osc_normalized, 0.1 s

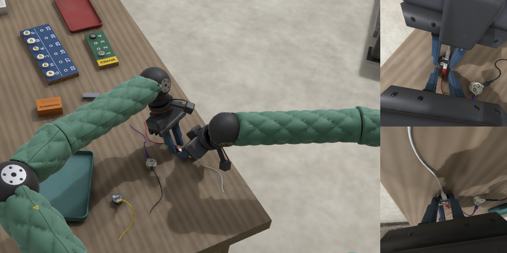R 775 -4 18, 43 32 -85, -59 81 0, 28. L 799 20 23, -33 -24 -91, -59 81 0, 24. Camera -223 392 1347, 61 -25 -75, -29 -95 7

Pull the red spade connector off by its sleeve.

[0.000, 0.000, 0.000, 0.000, 0.000, 0.000, 1.00, 0.000, 0.000, 0.000, 0.000, 0.000, 0.000, 1.00]
